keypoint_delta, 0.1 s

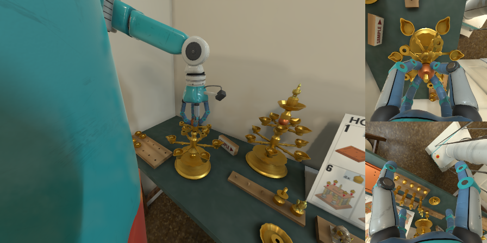R 248 170 -122, 0 100 0, -57 0 82, 126, tips 0 -73 123, 72 0 123, 0 72 123, -72 0 123. L 42 203 383, 2 100 -2, 6 -2 -100, 23, tips 0 19 122, 19 0 122, 0 -18 123, -18 0 123. Base. Head 60 28. Camera 421, 0 47 88, 100 0 0

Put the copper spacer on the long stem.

R500500500 L500501500498500514500500485t500492496i488501495m500511495r512501495 B500500500
